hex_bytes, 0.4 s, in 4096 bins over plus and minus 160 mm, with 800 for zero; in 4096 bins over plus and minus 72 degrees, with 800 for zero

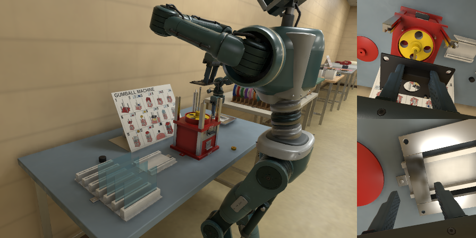R 278 460 1478, 0 100 -1, 64 1 77, 56. L 149 173 1055, -16 98 12, -64 -1 -77, 39. Base. Camera 1255, 2 33 94, 100 -6 0

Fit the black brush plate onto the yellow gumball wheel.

81B8358357FD80A8057C88197F3846800800800FFF800800800
